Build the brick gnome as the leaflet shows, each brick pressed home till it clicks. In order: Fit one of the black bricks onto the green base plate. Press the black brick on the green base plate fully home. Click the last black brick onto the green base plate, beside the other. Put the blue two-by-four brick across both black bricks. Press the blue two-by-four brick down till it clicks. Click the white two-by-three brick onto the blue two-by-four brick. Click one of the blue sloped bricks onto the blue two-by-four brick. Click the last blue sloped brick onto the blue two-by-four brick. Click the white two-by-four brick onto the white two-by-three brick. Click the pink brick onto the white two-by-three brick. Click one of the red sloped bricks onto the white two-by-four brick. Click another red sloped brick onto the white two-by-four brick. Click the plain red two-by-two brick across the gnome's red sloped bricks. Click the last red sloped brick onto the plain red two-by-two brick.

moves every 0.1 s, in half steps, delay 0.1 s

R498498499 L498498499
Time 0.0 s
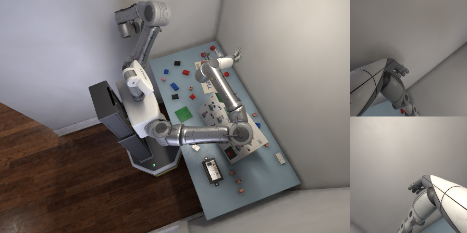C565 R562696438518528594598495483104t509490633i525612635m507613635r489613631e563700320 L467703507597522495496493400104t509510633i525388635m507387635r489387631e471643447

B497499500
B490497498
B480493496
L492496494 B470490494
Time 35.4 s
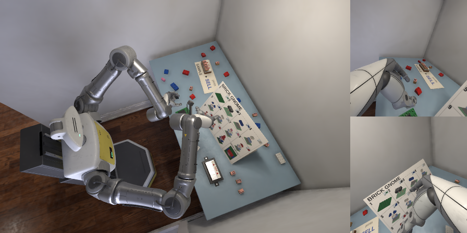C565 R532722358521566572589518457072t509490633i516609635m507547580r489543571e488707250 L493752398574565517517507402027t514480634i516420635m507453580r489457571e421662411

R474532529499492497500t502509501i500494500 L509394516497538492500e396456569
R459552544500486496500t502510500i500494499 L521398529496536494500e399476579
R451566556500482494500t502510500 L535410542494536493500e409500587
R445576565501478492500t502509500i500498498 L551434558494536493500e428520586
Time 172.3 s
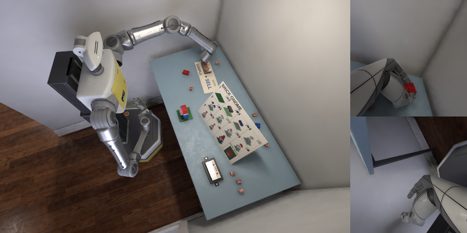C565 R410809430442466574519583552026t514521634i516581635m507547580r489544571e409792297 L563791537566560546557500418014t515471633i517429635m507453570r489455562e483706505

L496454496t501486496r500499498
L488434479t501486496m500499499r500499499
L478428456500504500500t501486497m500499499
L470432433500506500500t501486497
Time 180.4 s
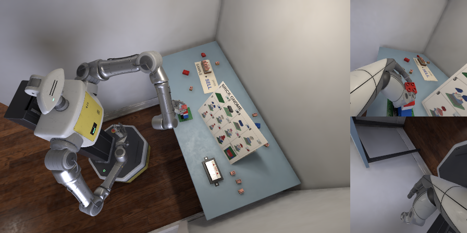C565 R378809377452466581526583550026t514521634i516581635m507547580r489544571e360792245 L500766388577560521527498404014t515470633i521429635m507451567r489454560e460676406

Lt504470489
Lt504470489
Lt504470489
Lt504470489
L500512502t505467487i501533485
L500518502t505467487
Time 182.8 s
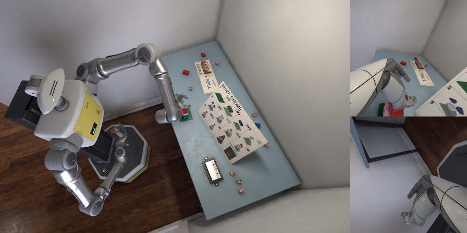C565 R378809377452466581526583550026t514521634i516581635m507547580r489544571e360792245 L509758398576562521528499404028t514480634i517419635m507453579r489457570e458670417

L523510613500498502500r500499501
L521510613
L519512611500500504500i499500500r500500501e485498575
L517512611500498504500e483508583
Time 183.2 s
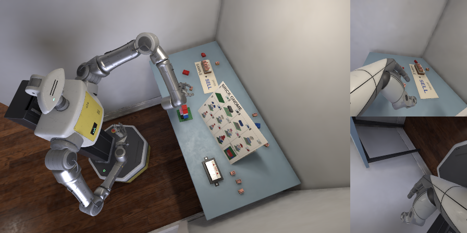C565 R378809377452466581526583549026t514521634i516581635m507547580r489544571e360792245 L514760421575563522528499404028t514480634i517419635m507453580r489456571e455669434

L515510611e480518593
L515510613500498502500
L515510613498498502500e471520585
L515510611500498502500e468526587
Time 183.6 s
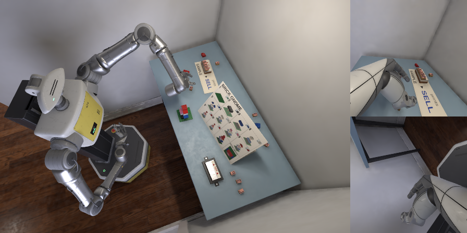C565 R378809377452466581526583549026t514521634i516581635m507547580r489544571e360792245 L517763444573565522530499405028t514480634i516419635m507453580r489457572e450672452

L515510611500498502500e469524575
L515512611500498502500e470518561
L515512609500498502500e469530563
L515512609500496502500e468532559
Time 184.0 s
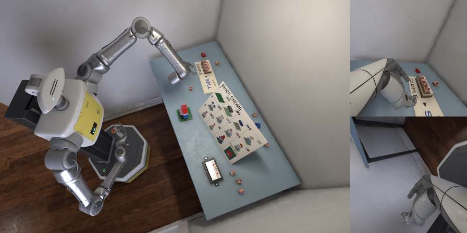C565 R378809377452466581526583549026t514521634i516581635m507547580r489544571e360792245 L521766467571566523531500405028t514480634i516419635m507453580r489457572e443677467

L515512611
L515514609500496500500
L514518608500496502500
L516520607500496502500
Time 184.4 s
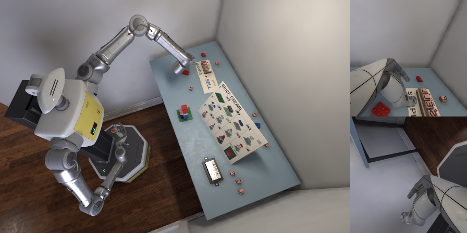C565 R378809378452466581526583549026t514521634i516581635m507547580r489544571e360792245 L524770490569568525534500406028t514480634i516419635m507453580r489457572e438682476

L516524605
L518534599500498502500
L522544589500498502500
L527546569500498502500
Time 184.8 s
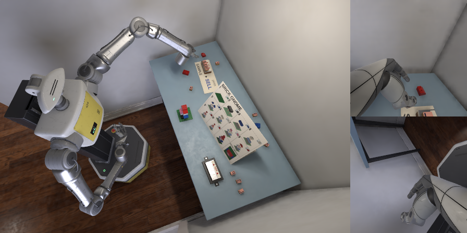C565 R378809378452466581526583549026t514521634i516581635m507547580r489544571e360792245 L528777512568569526536501407028t514480634i516419635m507453580r489457572e437690479

L532540541500498500500
L527526517
L514512501
hold
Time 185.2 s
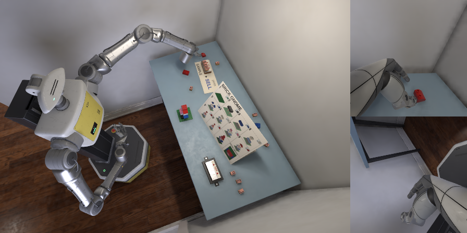C565 R378809378452466581526583549026t514521634i516581635m507547580r489544571e360792245 L533783518567569527537501407028t514480634i516419635m507453580r489457572e441698477

hold
hold
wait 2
L500496494
hold
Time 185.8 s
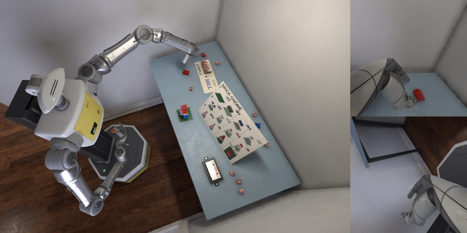C565 R378809378452466581526583549026t514521634i516581635m507547580r489544571e360792245 L533783518567569527537501407028t514480634i516419635m507453580r489457572e441698476

hold
hold
L512510504
L528524511500498498500
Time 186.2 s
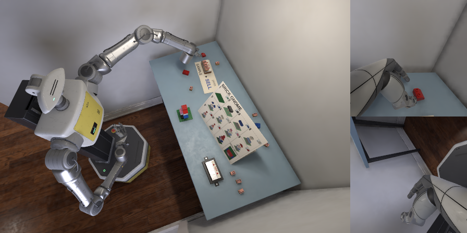C565 R378809378452466581526583549026t514521634i516581635m507547580r489544571e360792245 L534783517567569527537500407028t514480634i516419635m507453580r489457572e442699476

L535530513
L531524513t500498500i500502500
L522516509
L514508505t501494499i501506499r500500499
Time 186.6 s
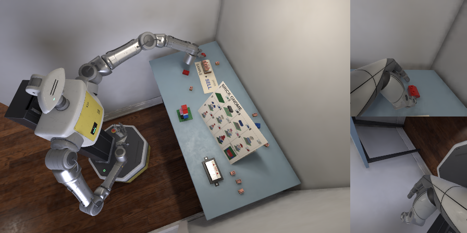C565 R378809378452466581526583549026t514521634i516581635m507547580r489544571e360792245 L541790520567569527538500407027t514479634i516420635m507453580r489457572e446709471

Lt500498500i500502500r500499500
L500498498r500499500
Lt500494499i500506499m500500499r500500499
Lt500499500i500501500m499500500r500501500
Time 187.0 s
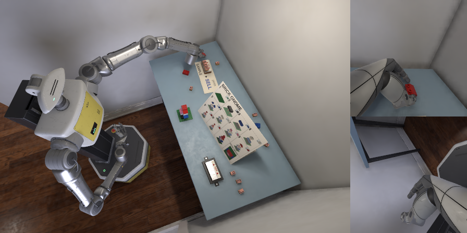C565 R378809378452466581526583549026t514521634i516581635m507547580r489544571e360792245 L542791521567569527537500407023t514477634i516422635m507453580r489456571e447711470

Lt501497500i500503500m500500501
Lt501497501i500503501
hold
Lt500499500i500502500
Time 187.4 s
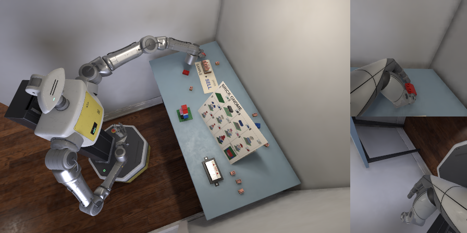C565 R378809378452466581526583549026t514521634i516581635m507547580r489544571e360792245 L542791521568569527537500407016t515472634i516426636m507453580r489457571e447711470

Lt500494498i500506498m500500499r500499499
Lt501488496i502512496m500500497r500500497
Lt501484495i502515495m500500496r500500497
Lt501484496i502515496r500500497
Lt501484496m500500497r500500497
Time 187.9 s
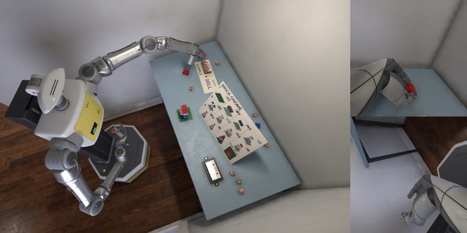C565 R378809378452466581526583549026t514521634i516581635m507547580r489544571e360792245 L542791521568569527537500407014t515471634i517428635m507453577r489457568e447711470

Lt501484496i502515496m500500497r500500497
Lt501484496m500500497r500500497
Lt501485496m500500497r500499497
Lt501485496m500500497r500499497
Lt501485496m500500497r500499497
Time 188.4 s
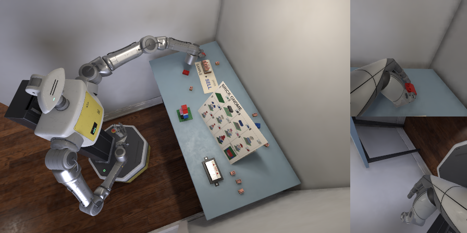C565 R378809378452466581526583549026t514521634i516581635m507547580r489544571e360792245 L542791521568569527537500407014t515470634i517428635m507453572r489456563e447711470

Lt501485496m500500497r500499498
L496494500t501485496m500499497r500499499
Lt501485496r500498499
Lt501485496m500498499
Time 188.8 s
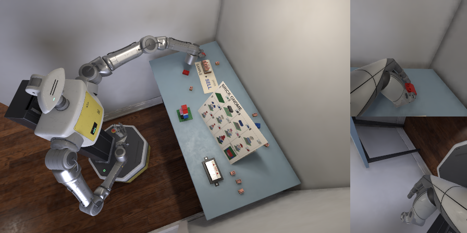C565 R378809378452466581526583549026t514521634i516581635m507547580r489544571e360792245 L542790521568569527537500407014t515470634i517428635m507453569r489455561e447710470

Lt501485496
Lt501485496
L498484498t501485496
L498458496500502500500t501485496
L495434484500508500500t501485496
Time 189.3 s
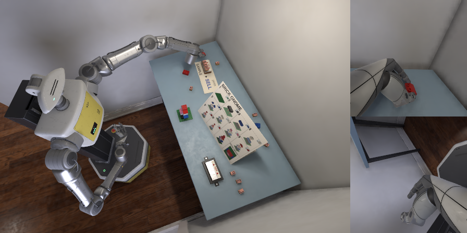C565 R378809378452466581526583549026t514521634i516581635m507547580r489544571e360792245 L542787521568569527537500407015t515470634i517428635m507451568r489453560e446708471

L490420462500518500500t501485496e477418525
L487422436500526500500t501485496
L487432416500532502500t501485496
L486444404498536504500t501485496
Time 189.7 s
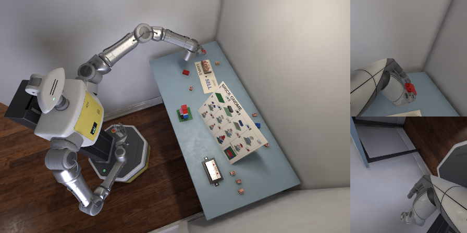C565 R378809377452466581526583550026t514521634i516581635m507547580r489544571e360792245 L540773509571569516521500402015t515470634i517428635m507451568r489453560e440690476

L488450400498540504500t500485496
L488452398498540504500t500485496
L488452398500540506500t500485496
L490454396500540506500t500485496e476460507
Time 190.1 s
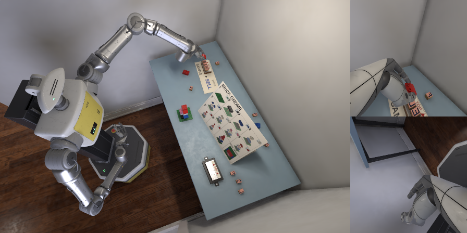C565 R378809378452466581526583550026t514521634i516581635m507547580r489544571e360792245 L538763488570571496494500400015t515470634i517428635m507451568r489453560e432680481

L490458394500540506500t500485496e482462501
L490464394498540504500t500485496
L490470394500538504500t500485496
L492478392500538502500t500485496
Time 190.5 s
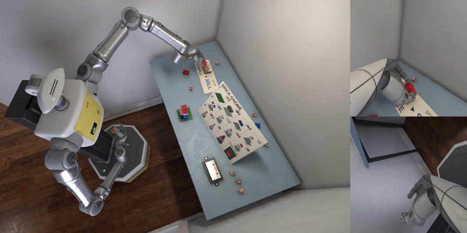C565 R378809378452466581526583549026t514521634i516581635m507547580r489544571e360792245 L536756467564574478468500405015t515470634i517428635m507451568r489453560e429673481

L493484390500538502500t500485496
L493490390498540500500t500485496e509488486
L492494390498538500500t500485496
L486498391498538498500t500485496
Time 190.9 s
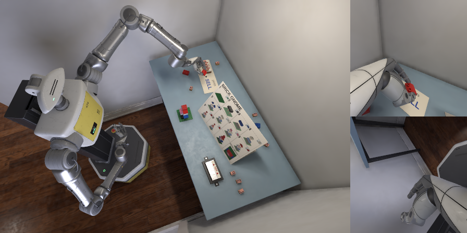C565 R378809378452466581526583549026t514521634i516581635m507547580r489544571e360792245 L535755444555574462444499417015t515470634i517428635m507451568r489453560e430671479

L480498391498538498500t500485496
L470500395498538498500t500485496e510498490
L460496400498538496500t500485496e508496490
L448494404496536496500t500485496
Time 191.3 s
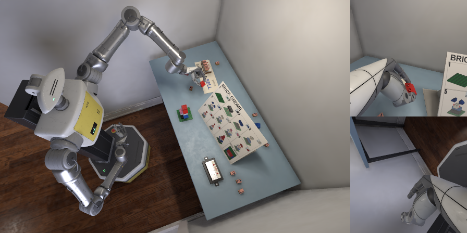C565 R378809378452466581526583549026t514521634i516581635m507547580r489544571e360792245 L529755422545573448424500435015t515470634i517428635m507451568r489453560e432670477

L436492413496536496500t500485496
L425492423496536498500t500485496
L415492431496538498500t500485496
L415494435496536498500t500485496
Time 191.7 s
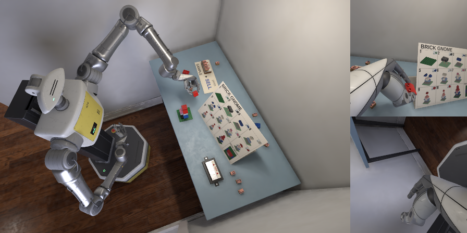C565 R378809377452466581526583549026t514521634i516581635m507547580r489544571e360792245 L514753405531571436410500456015t515470634i517428635m507451568r489453560e429671480

L419500437498534500500t500485496e490498508
L438510445498528500500t500485496e502504500
L466520457500520500500t500485496e512522500
L487522475t500485496e514530501
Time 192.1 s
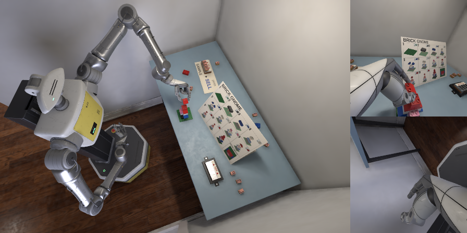C565 R378809377452466581526583549026t514521634i516581635m507547580r489544571e360792245 L501755393519570431403501474015t515470634i517428635m507451568r489453560e428673481

L498514488500504500500t500485496
Lt500485496
Lt500485496
Lt500485496
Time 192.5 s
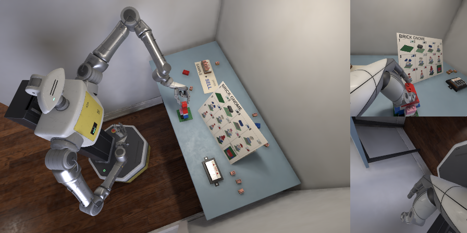C565 R378809377452466581526583549026t514521634i516581635m507547580r489544571e360792245 L501757392517570431403501476015t515470634i517428635m507451568r489453560e429675482

Lt500485496
Lt500485496
Lt500485496
Lt500485496
L498500500t500485496
Lt500485496
Lt500485496
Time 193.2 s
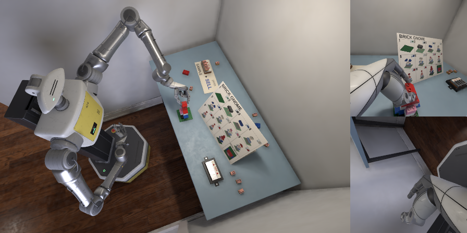C565 R378809377452466581526583549026t514521634i516581635m507547580r489544571e360792245 L501758392517570431403501476015t515470634i517428635m507451568r489453560e429675482

Lt500485496
Lt500485496
L496498496t500481495i503519495
L494500490498500502500t501476493i504524492
L493502484t501476492
L497504486t501476493
L500506492t501477493i502523492
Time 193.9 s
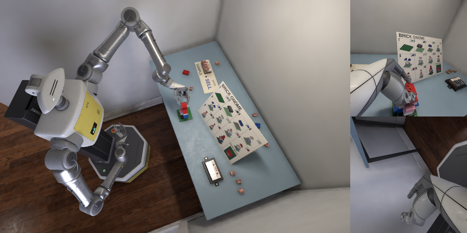C565 R378809377452466581526583549026t514521634i516581635m507547580r489544571e360792245 L500758390517569430403499476014t515470634i518428635m507451568r489453560e431676481

L500506498t501478494i502522493
L500504498t501479494i502521493
L500502498t501481494i502520494
L500502498t501482495i501518495
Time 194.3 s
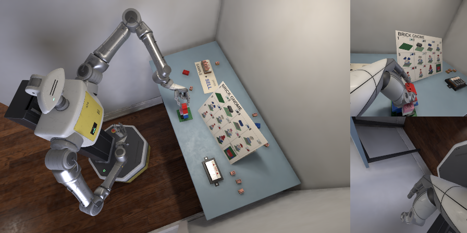C565 R378809378452466581526583549026t514521634i516581635m507547580r489544571e360792245 L501759390517569430403499476014t515470634i518428635m507451568r489453560e432677480

Lt501482495
Lt501483495i502517495
Lt501480494i503521493
L498502500t503469488i505531487
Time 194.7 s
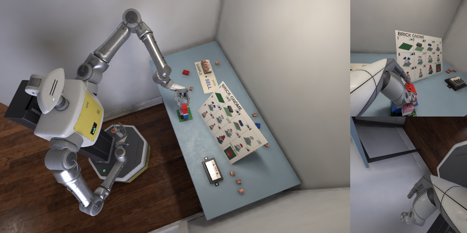C565 R378809377452466581526583549026t514521634i516581635m507547580r489544571e360792245 L501760390517569430403499476014t515470634i517428635m507451568r489453560e432677480

Lt503465486i505534485
L498504500t503464486i506535485
Lt503464486
L498508500t503465486
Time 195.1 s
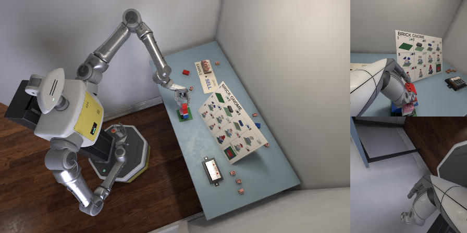C565 R378809377452466581526583549026t514521634i516581635m507547580r489544571e360792245 L501760390517569430403499476014t515470634i517429635m507451568r489453560e432677481

L496514500t503465486e504516504
L496518500t503465486e504524506
L498524500t503465486e506528506
L498524500t504465486e506522502
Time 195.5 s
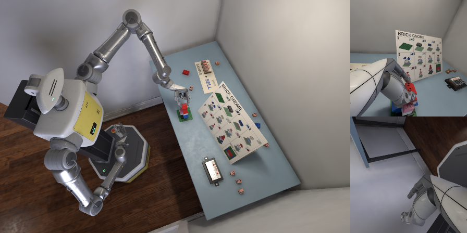C565 R377809377452466581526583549026t514521634i516581635m507547580r489544571e360792246 L501760390517569430403500476013t515469634i517428635m507451568r489453560e432680482

Lt504465486e506516500
Lt504465486
Lt504465486
L498520500t504465486
L498504500t504465486
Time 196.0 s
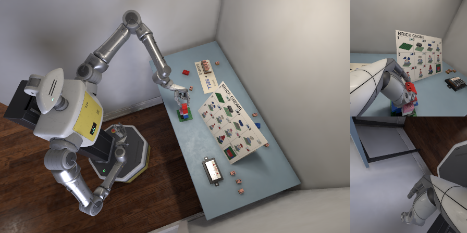C565 R377809377452466581526583550026t514521634i516581635m507547580r489544571e360792245 L501760390517569430403500476013t515469634i518428635m507451568r489453560e431681482

L498490500t504465486
L498488500t504465486
Lt504464485
Lt504464485
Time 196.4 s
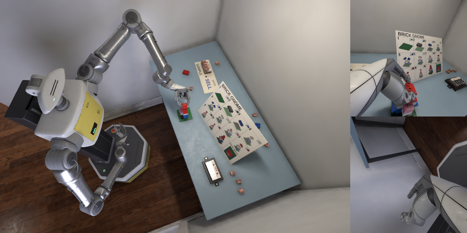C565 R378809377452466581526583549026t514521634i516581635m507547580r489544571e360792245 L501759390517569430403499476014t515469634i517429635m507451568r489453560e431679482

Lt504464485
Lt504464485
Lt504464485
L496500500500500498500t504464485
L496502500t504464485
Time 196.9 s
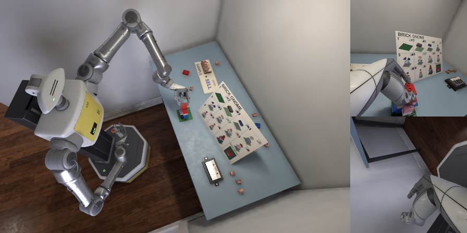C565 R378809377452466581526583549026t514521634i516581635m507547580r489544571e360792245 L501759390517569430403500476014t515469634i517429635m507451568r489453560e431679482

L498504500t504464485
L500504498t504464485
Lt504464485
L498502498t504464485
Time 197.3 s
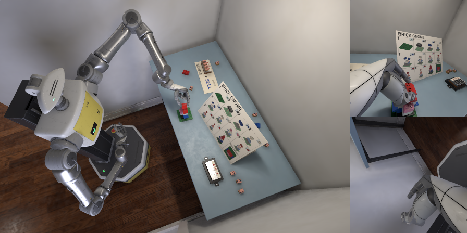C565 R378809377452466581526583549026t514521634i516581635m507547580r489544571e360792245 L501760390517569430403500476014t515469634i517429635m507451568r489453560e431680482

Lt504464485
Lt504465485
L496502500t504465485
L496506500t504465485
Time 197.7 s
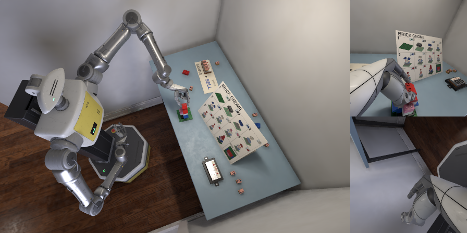C565 R378809377452466581526583549026t514521634i516581635m507547580r489544571e360792245 L501760390517569430403500476013t515469634i517428635m507451568r489453560e431680482

L498510500t504465486
L498516498t503465486
L498520498t503465486
L498516498t503465486
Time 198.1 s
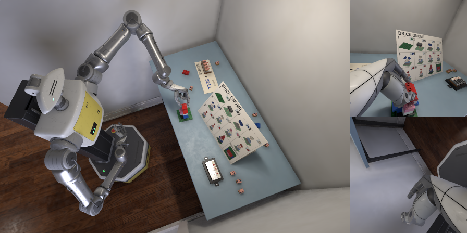C565 R378809377452466581526583549026t514521634i516581635m507547580r489544571e360792245 L501761390518569430403501476013t515469634i517428635m507451568r489453560e431682483

Lt504465486
Lt504465486
Lt504465486
Lt503473491i504528490
L498506500t501491498i501510498
L498498498t500501500i499500500
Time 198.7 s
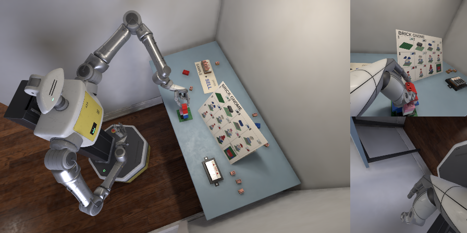C565 R378809377452466581526583549026t514521634i516581635m507547580r489544571e360792245 L501761390518569430403500476014t515470634i519428636m507451568r489453560e431682483

L498496498i499499500
Li499499500
Lt500500499
L498494498t500502500i500498500
L498478498t499507500i500493500m500501503r500501503
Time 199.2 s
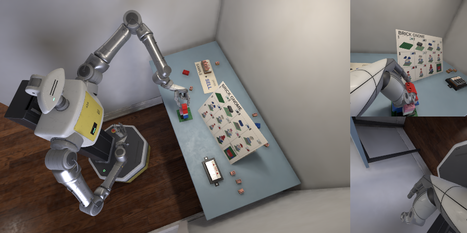C565 R378809377452466581526583549026t514521634i516581635m507547580r489544571e360792245 L501761390517569430403500476018t515472634i517426636m507451568r489453560e431681483

L498458498500498500500t499507500i500492499m500502507r500501505
L494446502500486498500t499505500i499496499m500502508r500501506e488466498
L490446506500474500500i499500500m499501507r500501506e490472498
L486454511500468500500m499500505r500501505e492482498
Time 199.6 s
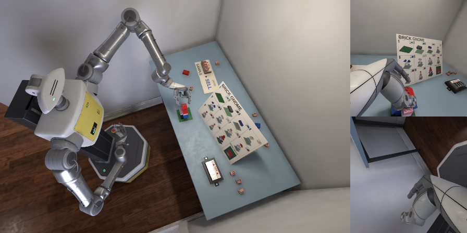C565 R378809377452466581526583549026t514521634i516581635m507547580r489544571e360792245 L500753390522569431405501470027t514479634i517419635m507453576r489455566e428675483

L485462517502466500500r500502504e496486496
L483468521502464500500
L483468523500464500500m500500501
L483470523500464500500
